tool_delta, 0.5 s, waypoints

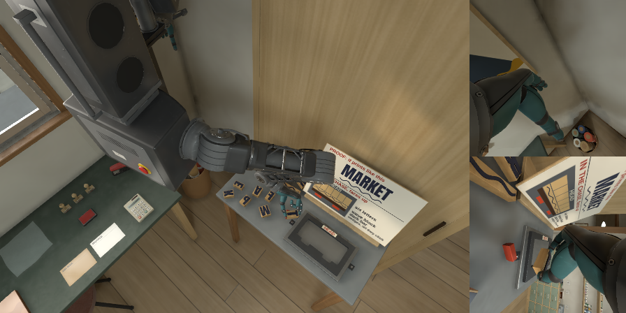R 179 1206 461, 7 66 -75, 99 1 10, 30, tips 15 15 124, 15 75 125, 6 45 62, -10 42 56. L -341 773 1117, 2 100 1, 51 0 -86, 96, tips 15 12 123, 21 -106 124, 4 -106 125, -13 -107 122. Base. Camera 1300, -5 84 54, 100 6 0

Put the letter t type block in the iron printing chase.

R483552533447500453485t502519497i502481496m500500500r500499500 L500500500 B500500500
